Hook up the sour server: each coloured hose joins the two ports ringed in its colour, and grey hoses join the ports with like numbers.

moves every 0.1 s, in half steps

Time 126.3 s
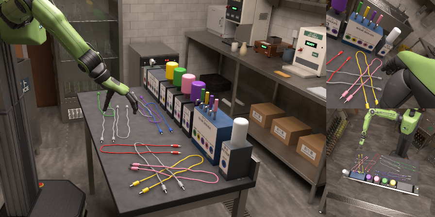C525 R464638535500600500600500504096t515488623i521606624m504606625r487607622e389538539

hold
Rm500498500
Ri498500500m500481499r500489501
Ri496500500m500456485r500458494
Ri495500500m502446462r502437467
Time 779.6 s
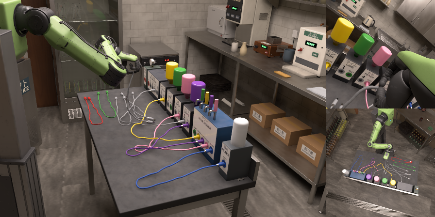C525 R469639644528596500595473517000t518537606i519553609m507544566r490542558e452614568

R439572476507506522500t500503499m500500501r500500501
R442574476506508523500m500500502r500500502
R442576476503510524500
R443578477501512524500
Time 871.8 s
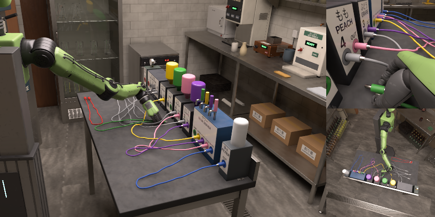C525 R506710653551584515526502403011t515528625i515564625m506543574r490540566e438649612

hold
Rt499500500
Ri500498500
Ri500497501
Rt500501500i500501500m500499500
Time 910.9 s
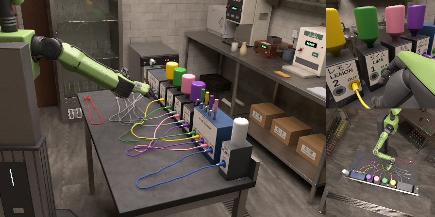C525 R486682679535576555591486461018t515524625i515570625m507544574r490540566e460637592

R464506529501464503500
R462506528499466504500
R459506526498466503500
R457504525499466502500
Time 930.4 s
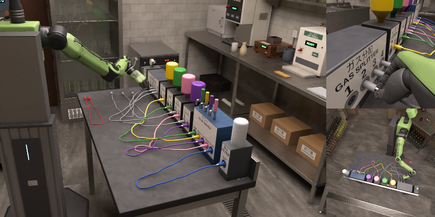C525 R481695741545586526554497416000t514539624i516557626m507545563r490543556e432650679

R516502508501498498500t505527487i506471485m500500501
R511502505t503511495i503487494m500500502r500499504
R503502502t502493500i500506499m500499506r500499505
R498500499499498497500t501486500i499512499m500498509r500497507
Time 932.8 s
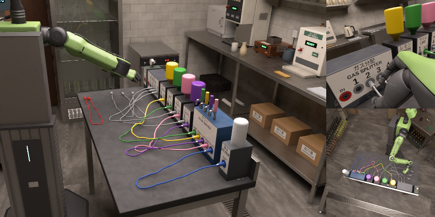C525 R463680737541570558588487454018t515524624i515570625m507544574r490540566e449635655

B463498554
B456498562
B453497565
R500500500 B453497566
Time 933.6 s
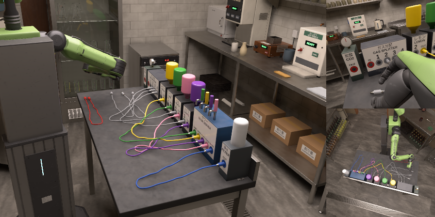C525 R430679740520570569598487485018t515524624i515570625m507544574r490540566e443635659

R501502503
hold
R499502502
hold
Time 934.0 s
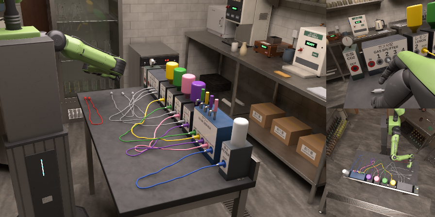C525 R429680741520570569598487485018t515524624i515570625m507544574r490540566e443635659

hold
hold
hold
R497508501498492499500 B500500500
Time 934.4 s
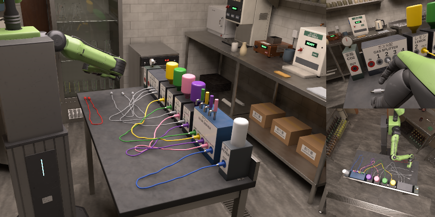C525 R429680741519570569598487486018t515524624i515570625m507544574r490540566e443635659

R497514501498484499500
R497522498496478499500
R492528497493474500500
R489536495492472502500
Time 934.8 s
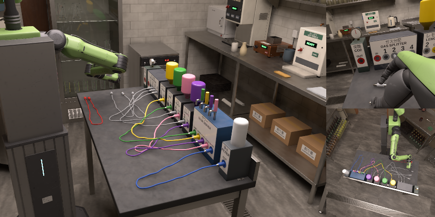C525 R428685740507572569599486504018t515524624i515570625m507544574r490540566e446630658

R487540491491472503500
R487544487489476505500
R489544488488480507500
R491542492488484507500
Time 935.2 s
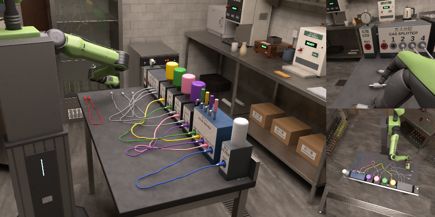C525 R425695738493578563597491522018t515524624i515570625m507544574r490540566e449626656

R494538494491490506500
R498522496495496504500
hold
R498500499
hold
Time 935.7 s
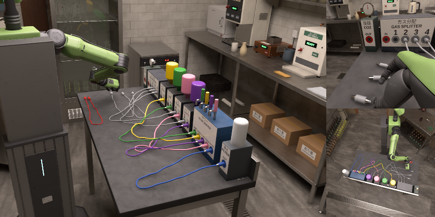C525 R424699737489579560597494525018t515524624i515570625m507544574r490540566e449629654

R501500503
R499506516500502500500
R497512529497504501500
R494518534496504502500
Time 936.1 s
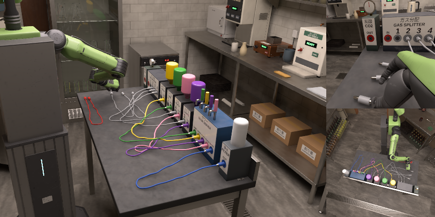C525 R424701741490580559597495523018t515524624i515570625m507544574r490540566e446635653

R490522534496504502500
R488526528495502504500
R487526523495502504500
R490524515495500504500
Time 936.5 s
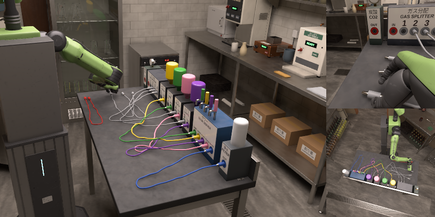C525 R421707747489582556598499522018t515524624i515570625m507544574r490540566e438646653

R492522509
R497518505498500503500
R496514502
R499508502499500502500
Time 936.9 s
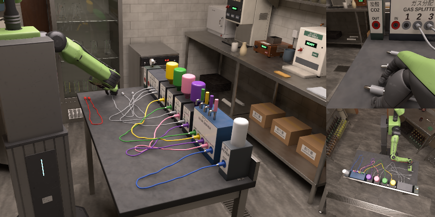C525 R420711748487583555598501522018t515524624i515570625m507544574r490540566e435650654

hold
Rt501508499i501493499r500501499
Rt501518495i502483495m500500497r500500497
R500502500t502526492i503475492
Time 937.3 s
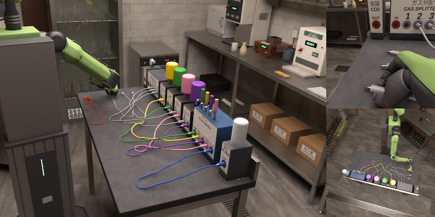C525 R420711748487583554598501522003t516534622i516560623m507544572r490540564e435650654

Rt501519494i502483494m500500497r500500497
Rt500509498i501492498m500500497r500500497
Rt500500501i500499500m500500497r500500497
Rm500500497r500500497
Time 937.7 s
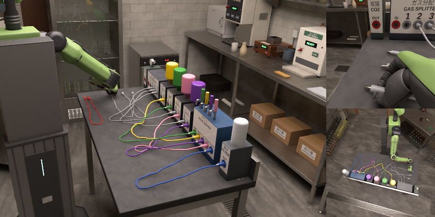C525 R420711748487583555598501522004t516533623i516560624m507544568r490540561e435650654

Rt500502499m500500497r500501497
Rt500505498i501496499m500500497r500501497
Rt500508497i501493498m500500497
Rt500501500i501498500m500500497r500501498
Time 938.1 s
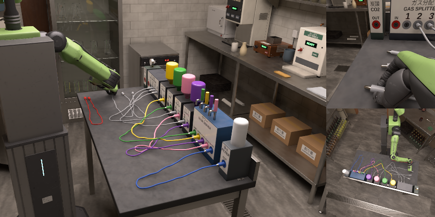C525 R420711748487583555598501522003t516534623i516560624m507544564r490541557e435650654

Rt500503500i501496500m500501498
Rr500501499
Rt500506498i500494498r500501499
Rt500508498i500492497
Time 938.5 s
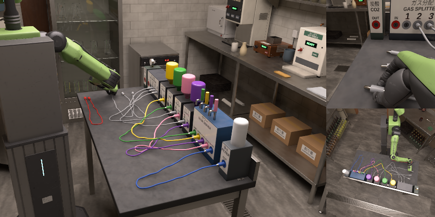C525 R420711748487583555598501522004t516534623i516560624m507545563r490543556e435650653

Rt500510497i501490496
Rt501511496i502488496
Rt501513495i502487495
Rt501514495i502486495
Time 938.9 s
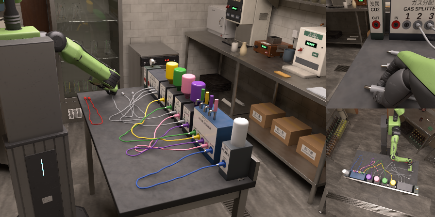C525 R420711748487583555598501522003t516535623i516560624m507545563r490543556e435650653

Rt500508498i501491497
Rt500510497i502489496
Rt500512496i502487495
Rt501514495i503486495
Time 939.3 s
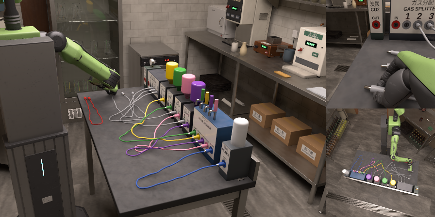C525 R420711748487583555598501522003t516534623i516560624m507545563r490543556e435650654

Rt501515495i503485495
hold
Rt500509497i500491497
Rt501511497i501489496
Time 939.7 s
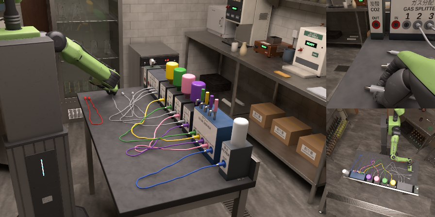C525 R420711748487583555598501522003t516534623i516560624m507545563r490543556e435650653

Rt501513496i502487495
Rt501515495i502485494
hold
hold
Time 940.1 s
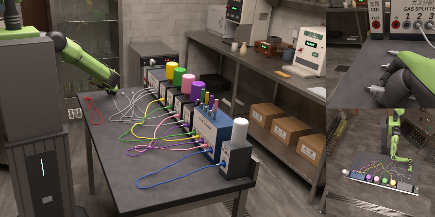C525 R420711748487583555598501522003t516534623i516559624m507545563r490543556e435650653

hold
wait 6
R497478501502500497500
R494454501504502493500
R493434500506504492500t501510497i502490497
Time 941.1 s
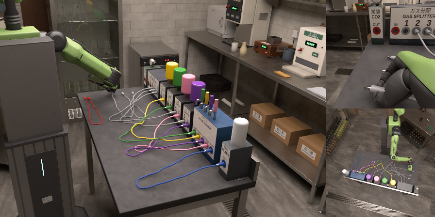C525 R420704748490582556598498521003t515534623i516559624m507545563r490543556e436648654

R491424499508504491500t501505499i501495499r500501500
R488418499509504489500t501506499i501494499
R489418498509504489500t501505499
R491428496509504489500t501507498i501492497
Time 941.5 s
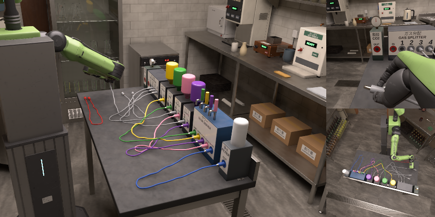C525 R418689748497579562598490518004t515534624i516560625m507545563r490544556e440640658

R492440494506504492500t501510497i501490496
R495466497503502495500t501508497i501492497
Rt501506498i501495498
Rt500506498
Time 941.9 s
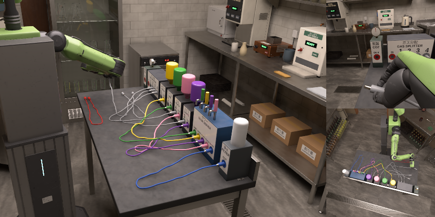C525 R417681748501577564598485516004t515534624i516560624m507545563r490544556e442636660

hold
hold
hold
B500500494
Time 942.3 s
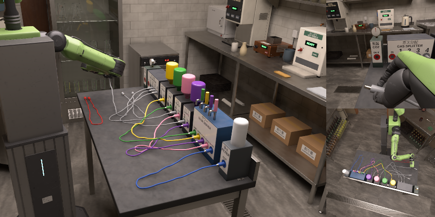C525 R417681748501577564598485516004t515534623i516560624m507545563r490544556e442636660

B500500481
R500498500500502500500 B500500464
R503500499 B500500450
R504500498 B500500440
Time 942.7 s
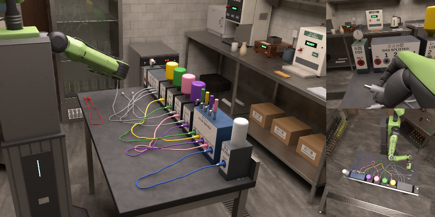C525 R436681739509577563599485504004t515534623i516560624m507545563r490544556e448637651

R502500497 B500500434
B500500433
B500500436
B500500444
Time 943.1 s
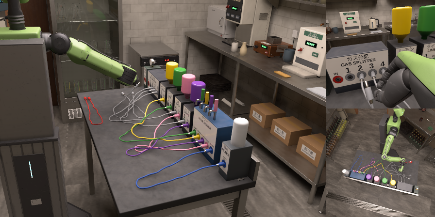C525 R464681718521577560598485484000t515538622i517556623m507545563r490544556e459637630

Ri500498500 B500500456
Rt499493503i498508503m499500502r500499502 B500500471
Rt500497503i499504503m499499511r500497511 B500500505
Rt500500502i500501502r500497510
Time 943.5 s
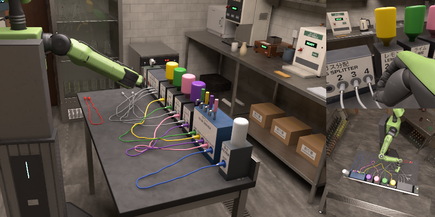C525 R470681712524577560597486480002t515535625i516561626m506543570r490541562e462637621

Rt500505500i500495500
Rt500506500i501494500
Rt500506500i501494500m500500501
Ri501494500
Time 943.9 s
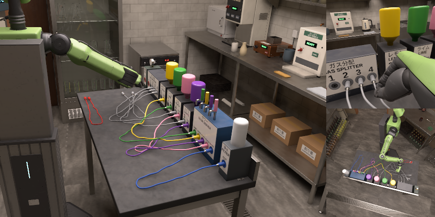C525 R470681713524577559597485480000t515541625i516555626m506544574r490540566e461637623

Rt500504498i500495498
Rt501510497i502490497m500500498r500500498
Rt501512496i502489496m500500497r500500497
Rt501510497i501493497m500500497r500500497
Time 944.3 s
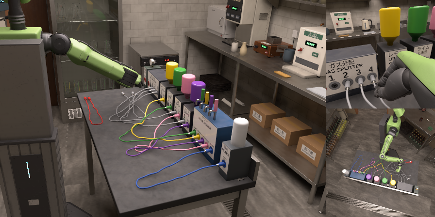C525 R470681713524577559597485480000t515541625i517551625m506544572r490540564e461637623

Rt500502499i499500500m500500497r500500497
Rt500502499i500502500m501500500r500501500
Rt500502499m500500502r500500502
Rt501512496i502491497m500500499r500501500
Rt501506498i501498499r500500499
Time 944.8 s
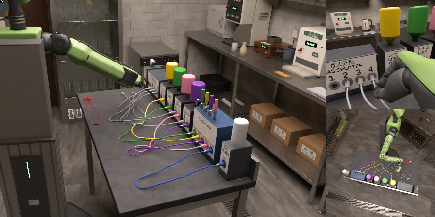C525 R470681713524577559597485480000t514540625i518550625m506544571r490541563e461637623

Rt501503499i500501500m500500499r500499500
Rt500502499i499502500m500500502r500499502
Rt500502499m500500503
Rm500500503r500500502
Rt501504499i500501500
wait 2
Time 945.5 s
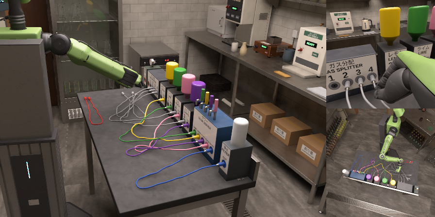C525 R470681713524577559597485480000t514539625i517550625m506544573r490540565e461637623

hold
hold
Ri500502500
hold
Rt500503499
hold
hold
hold
Rt501504499
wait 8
Rt500503499
hold
hold
hold
Rt501504499
B502500501
B512500508
B527500519
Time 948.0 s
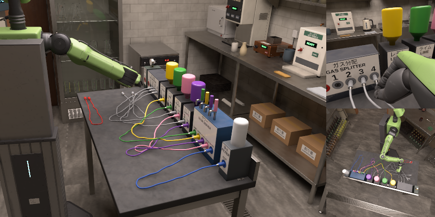C525 R467680717523577560597486481000t514539625i517550625m506544573r490540565e461637626

B541501529
R494504513 B549502534
B551502534
Rt500503499i500502500 B545501528
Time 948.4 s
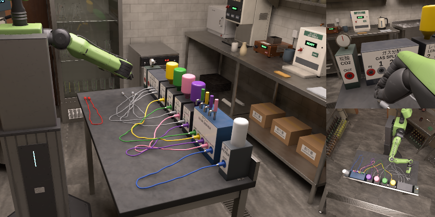C525 R448681751517577561599485491000t514539625i517550625m506544573r490540565e452637655

R502496494 B532501520
B515500510
hold
R504498491m500500499
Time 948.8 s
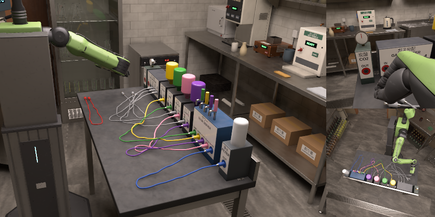C525 R442681758516577562599485494000t514539625i518550625m506544573r490540565e447637668

Rr500500499
hold
hold
hold
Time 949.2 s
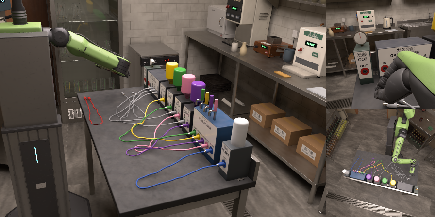C525 R443681758516577562599485494000t514539625i518550625m506544573r490540564e447637667

hold
Rt501504499
hold
hold
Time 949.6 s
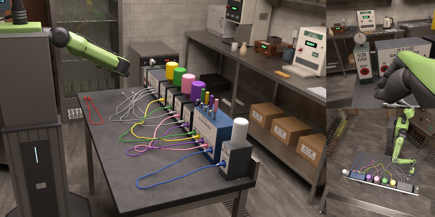C525 R443681758515577562599485494000t514539625i518550625m506544573r490540564e447637667

hold
hold
hold
R509504487502510501500t500501499i500504501
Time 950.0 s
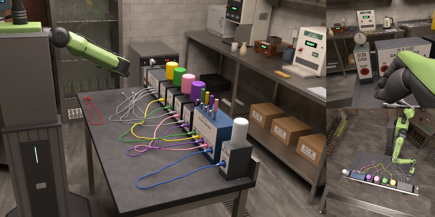C525 R443681758516577562599485493000t514539625i518550625m506544573r490540564e447637667

R518508473502520501500t500494500i499511502m500500501r500500501
R525514462503526502500t500485500i498519501
R528518454504530501500t501484500i498520500m500500502r500500502
R530524448503534502500i499513498m500500501r500500501
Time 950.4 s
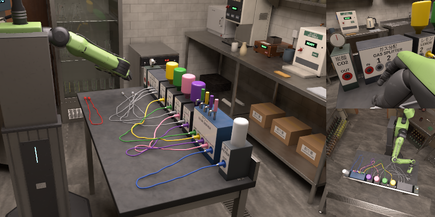C525 R449684749528575560595487472016t515525624i516568626m506544574r490540566e447638665

R528532447503536502500t500496500i499506499
R525542452501532503500
R520550458498528506500t500501500i499500500
R512550472497518508500
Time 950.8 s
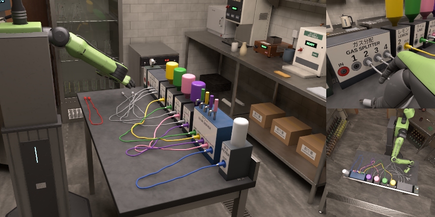C525 R454694738538576552587490451020t515523624i515571626m506544574r490540566e444644662

R506546484496510507500
R502528494497504505500
hold
Rt500501500
hold
R501498503t500503500i500498500
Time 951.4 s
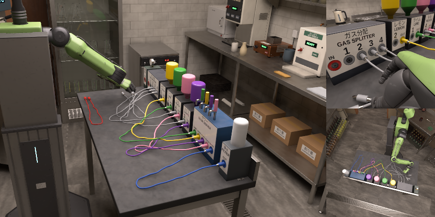C525 R455699737537578550586492449019t515524624i515571626m506544574r490540566e442647661

R508496517t501504499i501495499
R518492534500502500500t500502500i500498500
R525492545t500506499i500495499m500500499r500500499
R529494550500502500500t500499501i499501501m499500500r500501500
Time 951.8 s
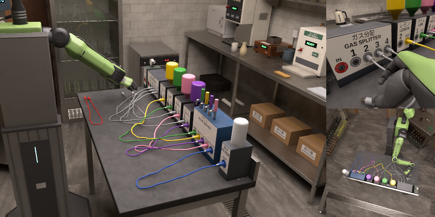C525 R458698743538578550585492448013t515528624i515568625m506544574r490540566e440648665

R528504545501502503500t500505499i500495499m500500499r500500499
R522518532501500506500t500497500i500502500m500500501r500500501
R512530515500498507500t500498500
R505536503500498507500
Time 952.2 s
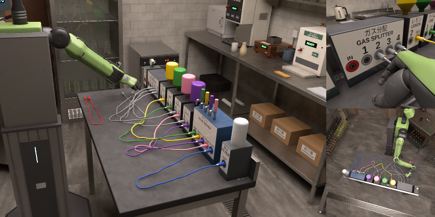C525 R463702751535580549585495448013t515528624i515568625m506543574r490540566e437650670

R502534501500500507500
R500532500501500506500
R500526500499498504500
R499520497
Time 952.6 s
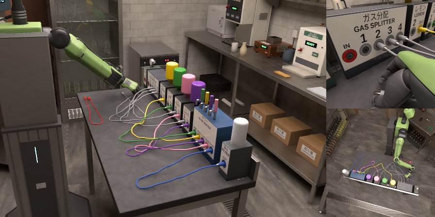C525 R463709751531581550586499449014t515527624i515569625m506544575r490540566e435653670

R496510495502500501500
R493504488
R492500487
R492500487
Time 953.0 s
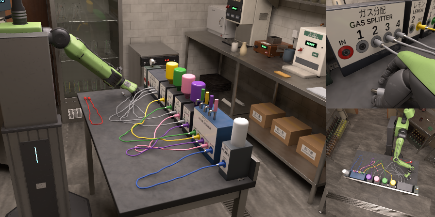C525 R462710749530581550586500449014t515527624i515569625m506544575r490540566e435653668

R492502487
R493504486
Rt499499501
hold
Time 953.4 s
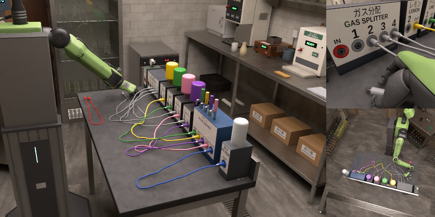C525 R461711746531581550586500449014t516527624i515569625m506544575r490540566e436653666

hold
hold
Rt499504500i500498501
Rt499505500
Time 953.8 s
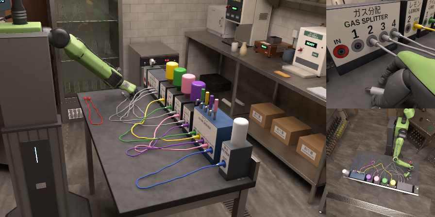C525 R461710747530581550586500449013t516528625i515569626m506543575r490540566e436653666

Rt499506500i500496500
Rt499506499i500493499
Rt499506499i500493499
Rt499505500i500495500
